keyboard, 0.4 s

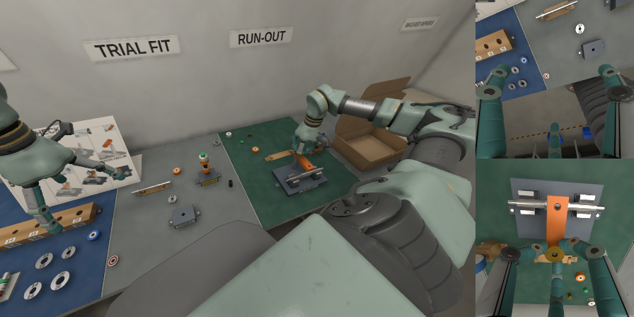R 271 486 489, 0 100 0, -100 0 9, 25, tips 0 -20 146, 20 3 145, -15 14 145. L -367 323 194, -1 100 0, 83 0 55, 142, tips 0 82 147, 71 -41 147, -71 -41 147. Base. Camera 615, 0 73 68, 100 0 0

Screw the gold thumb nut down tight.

R> a1 e10 x15 thumb 0 -1 0 index 2 1 1 middle -1 -1 -1
